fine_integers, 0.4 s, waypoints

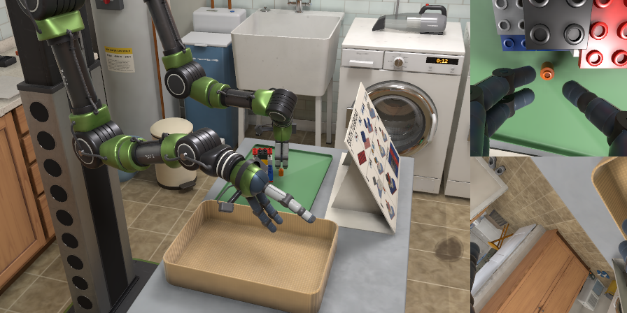R 676 -381 1058, 72 1 -69, -59 53 -60, 126, tips 0 -75 146, 12 74 147, -12 74 147. L 514 182 856, 0 0 -100, -21 98 0, 24, tips 0 21 145, 12 -20 147, -12 -20 147. Base. Camera 871 -1201 1676, -30 82 -49, 94 33 -3
67621,-38150,105792,-11596,20886,-4750,12610,0,-7489,14557,1152,7367,14672,-1151,7368,14672,51375,18152,85566,3391,-31207,-23,2446,0,2148,14538,1152,-1997,14678,-1151,-2019,14667,0,0,0

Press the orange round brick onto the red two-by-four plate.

67621,-38138,105804,-11596,20881,-4755,12610,0,-7483,14560,1152,7360,14675,-1151,7360,14675,51110,18141,82669,3787,-31158,-24,1040,0,1379,14542,1152,-1109,14688,-1151,-1273,14672,14,9,1
